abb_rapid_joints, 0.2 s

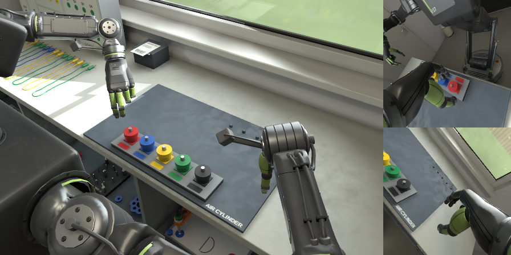R joints 112 87 -102 125 85 -63 20, 409 -321 158, -1 0 -100, 94 35 -1, 58, tips 15 10 124, 24 83 125, 6 83 125, -10 40 66, -21 40 59. L joints 108 46 -111 94 140 -80 -89, 409 171 139, -1 1 -100, 62 79 0, 58, tips 15 -10 124, 24 -83 126, 6 -83 125, -10 -40 66, -22 -39 59. Torso joints 397. Base. Camera -62 -485 709, 59 48 -65, 61 -79 -2
T_ROB_R: MoveAbsJ [112.2,86.7,-102.4,124.7,84.8,-62.7,20.2], vmax, fine, tool0;
T_ROB_R: g_MoveTo 58.4;
T_ROB_R: Set_thumb [15.1,9.9,124.0];
T_ROB_R: Set_index [23.8,83.4,125.5];
T_ROB_R: Set_middle [6.4,83.2,125.0];
T_ROB_R: Set_ring [-9.8,40.1,66.2];
T_ROB_R: Set_little [-21.1,39.5,59.3];
T_ROB_L: MoveAbsJ [108.3,45.9,-110.9,93.9,139.6,-80.0,-89.4], vmax, fine, tool0;
T_ROB_L: g_MoveTo 57.8;
T_ROB_L: Set_thumb [15.0,-10.3,124.2];
T_ROB_L: Set_index [24.0,-83.1,125.5];
T_ROB_L: Set_middle [6.5,-83.2,125.0];
T_ROB_L: Set_ring [-9.8,-40.3,65.8];
T_ROB_L: Set_little [-21.5,-39.4,59.2];
Set_torso [397.1];
Set_base [0.0,0.0,0.0];

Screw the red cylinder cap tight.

T_ROB_R: MoveAbsJ [112.2,86.6,-102.4,124.6,84.8,-62.8,20.2], vmax, fine, tool0;
T_ROB_R: g_MoveTo 58.3;
T_ROB_R: Set_thumb [15.2,10.0,124.1];
T_ROB_R: Set_index [23.5,83.8,125.5];
T_ROB_R: Set_middle [6.4,83.1,124.9];
T_ROB_R: Set_ring [-9.8,40.1,66.0];
T_ROB_R: Set_little [-20.8,39.6,59.3];
T_ROB_L: MoveAbsJ [113.4,55.6,-114.5,102.1,136.9,-67.3,-70.7], vmax, fine, tool0;
T_ROB_L: g_MoveTo 57.7;
T_ROB_L: Set_thumb [15.5,-10.5,124.2];
T_ROB_L: Set_index [24.1,-83.0,125.5];
T_ROB_L: Set_middle [6.5,-83.0,125.0];
T_ROB_L: Set_ring [-9.8,-40.3,65.9];
T_ROB_L: Set_little [-21.2,-38.6,59.6];
Set_base [0.1,-0.1,0.0];
